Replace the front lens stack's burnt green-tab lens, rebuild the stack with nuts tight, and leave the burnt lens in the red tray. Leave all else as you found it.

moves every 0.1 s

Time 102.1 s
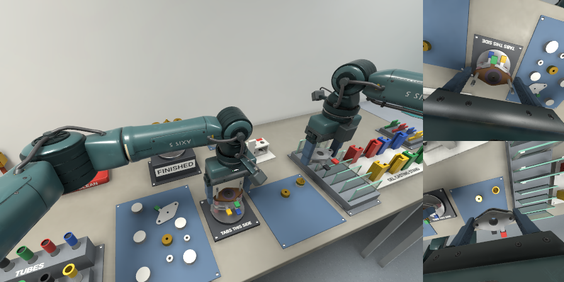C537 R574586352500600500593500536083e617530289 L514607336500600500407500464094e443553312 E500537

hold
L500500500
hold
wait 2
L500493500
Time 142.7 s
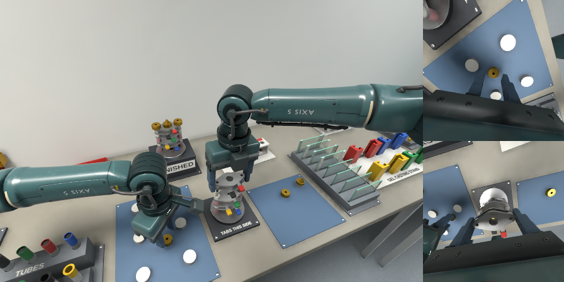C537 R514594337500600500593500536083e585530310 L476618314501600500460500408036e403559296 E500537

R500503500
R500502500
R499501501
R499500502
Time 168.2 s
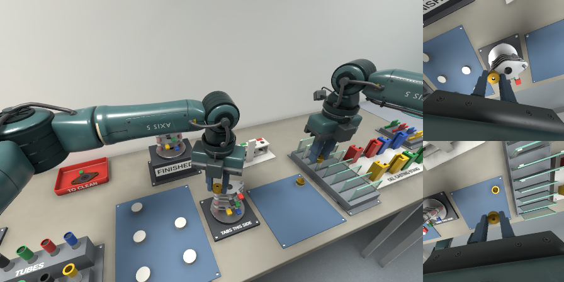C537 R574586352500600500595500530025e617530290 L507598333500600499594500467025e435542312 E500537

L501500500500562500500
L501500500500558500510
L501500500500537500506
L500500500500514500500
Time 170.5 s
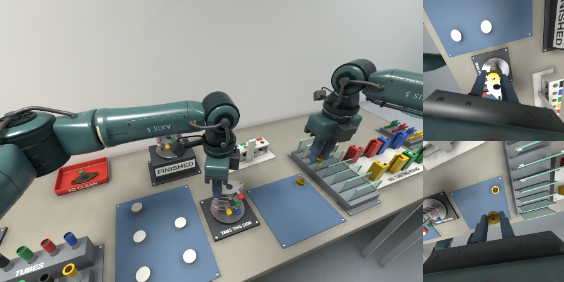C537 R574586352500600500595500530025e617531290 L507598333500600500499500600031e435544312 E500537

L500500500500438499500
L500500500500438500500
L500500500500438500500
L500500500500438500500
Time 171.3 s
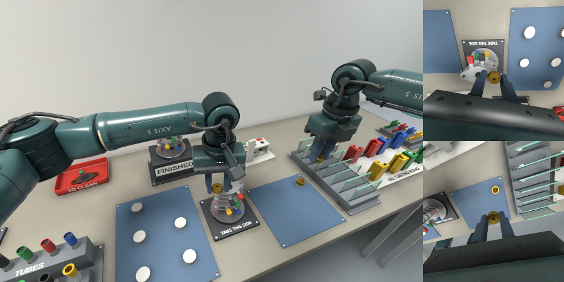C537 R574586352500600500595500530025e617531290 L507598333500600500403500477031e435547312 E500537

L500500500500438500500
L500500500499438500500
L500500500499438500500
L500500500500438500500e501501500
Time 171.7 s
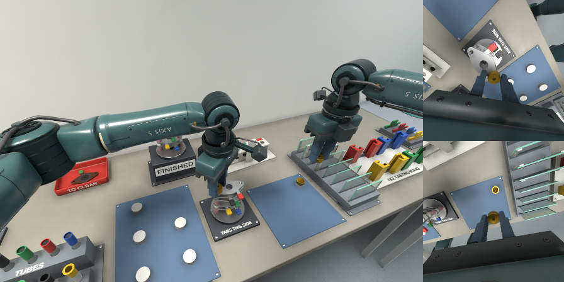C537 R574586352500600500595500530025e617531290 L507598333500600500457500410031e436548312 E500537

L500500500500442500490
L500500500500464500500
L500500500500486500500
hold
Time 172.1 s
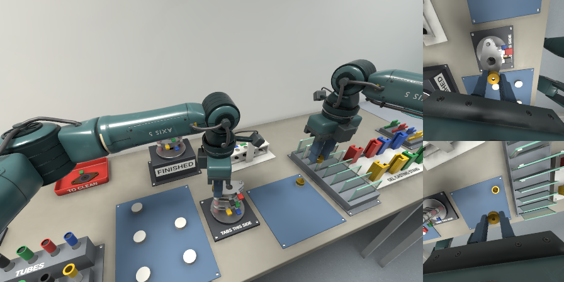C537 R574586352500600500595500530025e617531290 L507598333500600500500500400025e436549312 E500537

L500500500500504500500
L500500500500525500500
L500500500500548500500
L500500501501559500500
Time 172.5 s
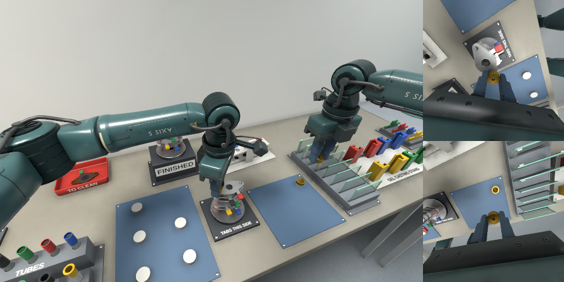C537 R574586352500600500595500530025e617531290 L507598333500600500456500410025e436548312 E500537

L500500501501562500500
L500500501501562500500
L500500501501562500500
L500500501501562500500
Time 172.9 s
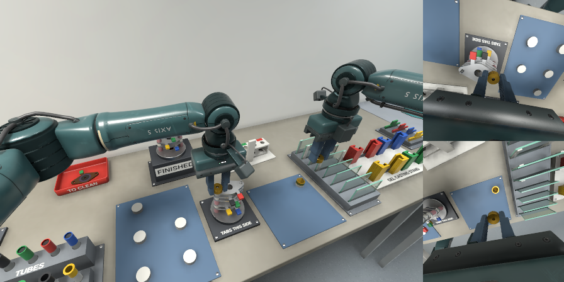C537 R574586352500600500595500530025e617531290 L507598333500600500402500478025e435547312 E500537

L501500502501562500500
L501500502500562500500
L501500502500562500500
L501500501501562500500
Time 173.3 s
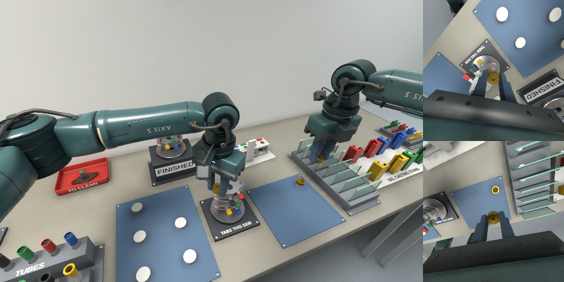C537 R574586352500600500595500530025e617531290 L507598333499600500422500562025e435545312 E500537

L502500501501562499500
L502500501500562499500
L502500501500562499500
L502500501500562500500
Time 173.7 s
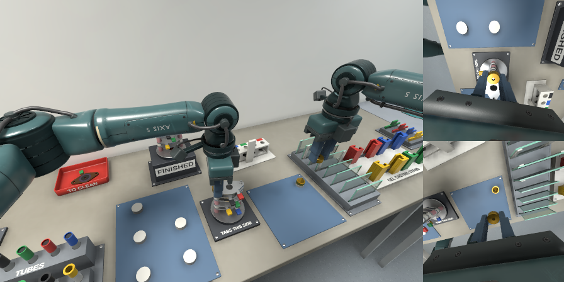C537 R574586352500600500595500530025e617531290 L507598333500600500500500600025e435544312 E500537

L502500500500562500500
L502500500500562499500
L502500500500562499500
L502500500500562499500
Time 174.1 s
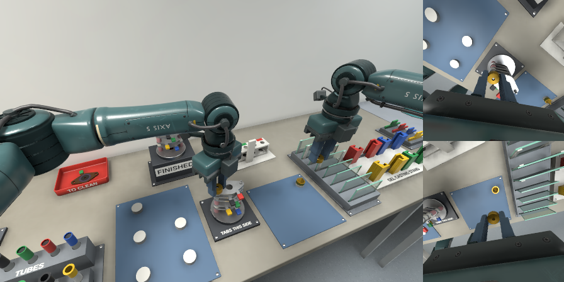C537 R574586352500600500595500530025e617531290 L507598333500600500578500563025e435543312 E500537

L502500500500562500500
L502500499500563500500
L501500499500562500500
L501500499500562500500
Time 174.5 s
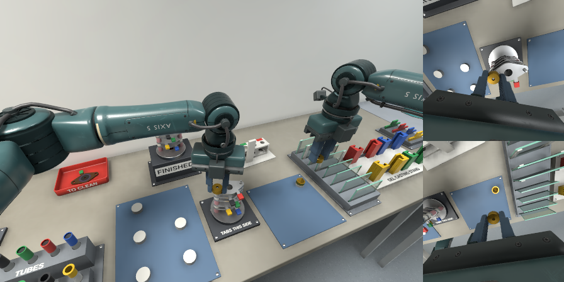C537 R574586352500600500595500530025e617531289 L507598333500600500598500478025e435543312 E500537

L501500499500562500500
L501501499500563500500
L501501499500558500510
L500500500500537500506
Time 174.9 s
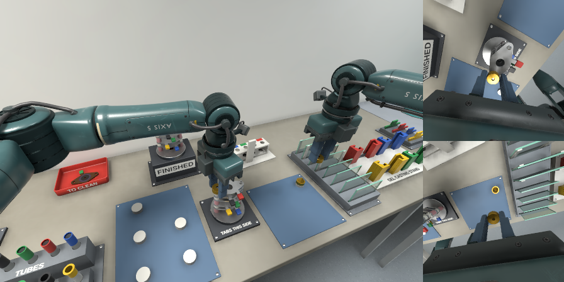C537 R574586352500600500595500530025e617531290 L507598333500600500549500413033e435542312 E500537

L500500500500514500500
hold
L500500500500500500500
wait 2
L500500500500476500500
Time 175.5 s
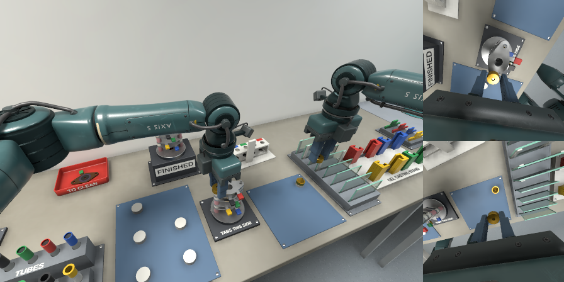C537 R574586352500600500595500530025e617531290 L507598333500600500547500411031e435542312 E500537

L500500500500451500500
L500500500500440500500
L500500500500440500500
L500500500500440500500
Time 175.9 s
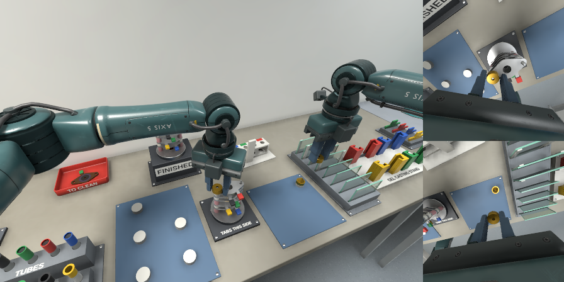C537 R574586352500600500595500530025e617531290 L507598333500600500597500477031e435543312 E500537

L500500500500440499500
L500500500500440499500
L500500500500440500500
L500500500499439500500
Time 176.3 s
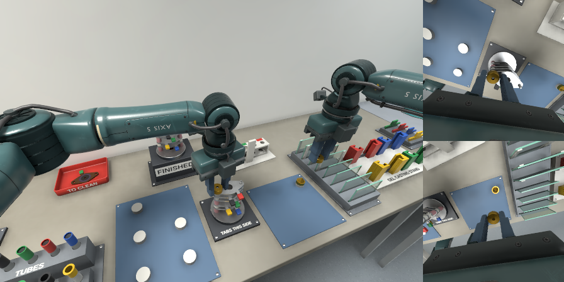C537 R574586352500600500595500530025e617531290 L507598333500600500580500560031e435543312 E500537

L500500500500440500500
L500500500500440500500
L500500500500440499500
L500500500500439499500
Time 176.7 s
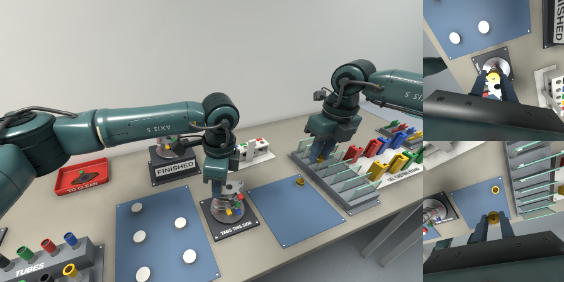C537 R574586352500600500595500530025e617531290 L507598333501600500506500600031e435544312 E500537

L500500500500439500500
L500499500500440500500
L500499500500440500500
L499500500500439500500
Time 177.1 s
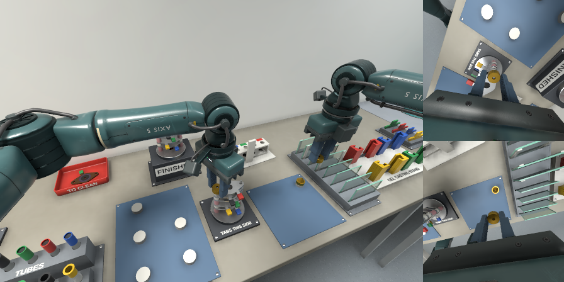C537 R574586352500600500595500530025e617531290 L507598333500600500427500568031e435545312 E500537

L500501500500439500500
L500500500500440500500
L500500500500444499485
L500500500500463499500
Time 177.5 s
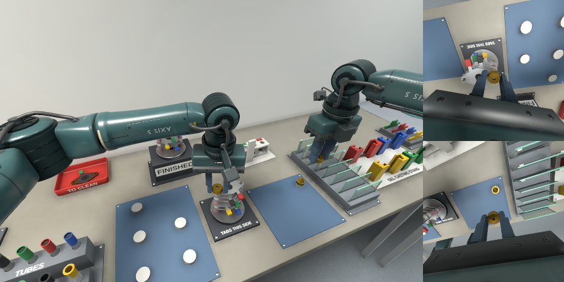C537 R574586352500600500595500530025e617531290 L507598334500600501400500494025e435546312 E500537

hold
hold
hold
hold
L501500500500524500500
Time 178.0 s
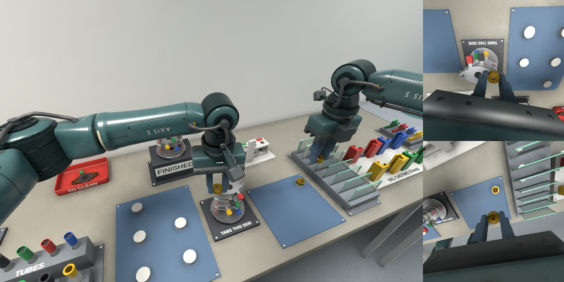C537 R574586352500600500595500530025e617531290 L507598333500600501400500491024e435547312 E500537

L501500500500548500500
L501500500500560501500
L501500500500560501500
L501500500500560500500
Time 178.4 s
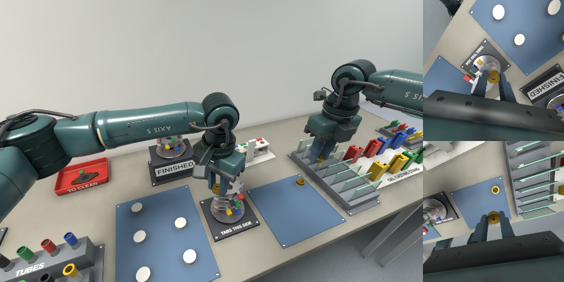C537 R574586352500600500595500530025e617531290 L507598333500600500427500568024e435545312 E500537

L501500500500560500500
L501500500500560500500
L501500500500560500500
L500500500501560500500
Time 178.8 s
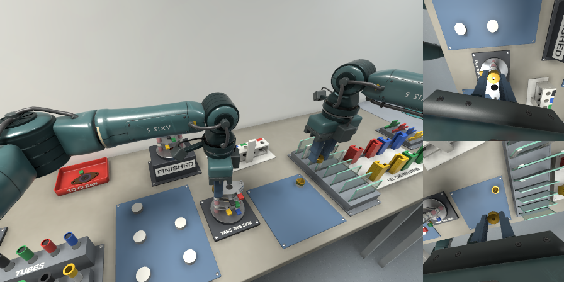C537 R574586352500600500595500530025e617531290 L507598333500600500505500600024e435544312 E500537

L500500500501560500500
L500500500500560500500
L501500501500558500500
L501500501501547500500
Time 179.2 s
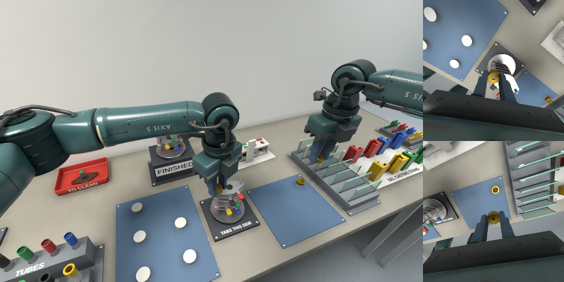C537 R574586352500600500595500530025e617531290 L507598333500600499577500564024e435544312 E500537

L501500501501534500500
L501500501500519500500
hold
hold
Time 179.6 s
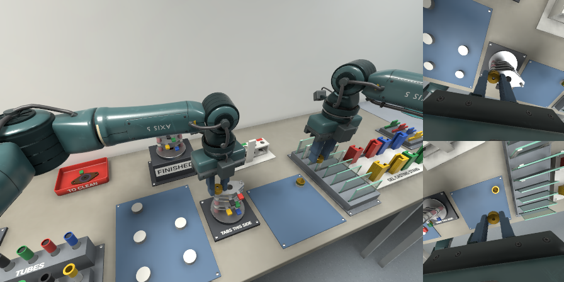C537 R574586352500600500595500530025e617531290 L507598333500600499590500544024e435543312 E500537

hold
L501500501500521500500
L501500501500539500500
L501500501501531500500
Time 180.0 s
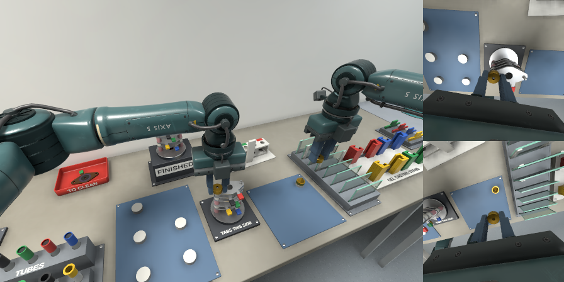C537 R574586352500600500595500530025e617531290 L507598333500600499599500513024e435543312 E500537

L501500501501512500500
hold
L501500501500501500500
hold
hold
L500500500500500500500
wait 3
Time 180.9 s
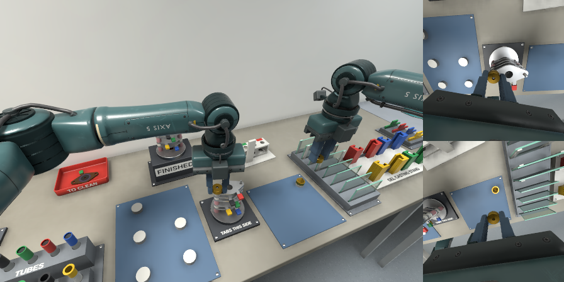C537 R574586352500600500595500530025e617531290 L507598333500600499600500508024e435543312 E500537

L500500500500500500512
hold
hold
hold
hold
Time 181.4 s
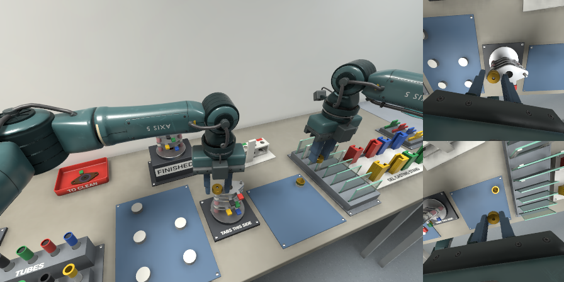C537 R574586352500600500595500530025e617531290 L507598333500600499600500508036e435543312 E500537

L501496500
R499500500500499500500 L501491501
R490500498500496500500 L501485501
R478500495500492500500 L500481500
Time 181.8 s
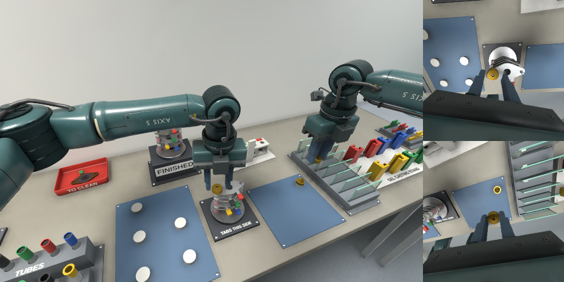C537 R571586352500600500594500534025e616531290 L507594333500600499600500508036e435541312 E500537

R463499491500486500500 L494481496500499500500
R453499489500482500500 L486484492500497500500
R447500488500480500500 L472490485500495500500
R446500488500480501500 L460496478500493500500
